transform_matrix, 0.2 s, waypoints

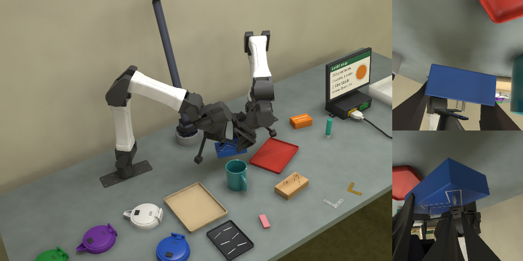R 217 43 116, -34 68 -65, -86 -51 -8, 11. L 235 99 83, -25 -68 -69, 94 -33 -2, 62. Camera 1327 -578 1086, -74 34 -58, 47 88 -7
right matrix: 0.389 -0.856 -0.339 0.217 -0.533 -0.510 0.676 0.043 -0.751 -0.082 -0.655 0.116; gripper: 0.011
left matrix: 0.211 0.944 -0.253 0.235 0.654 -0.328 -0.681 0.099 -0.726 -0.022 -0.687 0.083; gripper: 0.062

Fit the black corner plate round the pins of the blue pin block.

right matrix: 0.393 -0.857 -0.333 0.218 -0.538 -0.508 0.673 0.043 -0.746 -0.085 -0.661 0.115; gripper: 0.001
left matrix: 0.210 0.944 -0.253 0.235 0.655 -0.328 -0.681 0.099 -0.726 -0.022 -0.687 0.083; gripper: 0.052
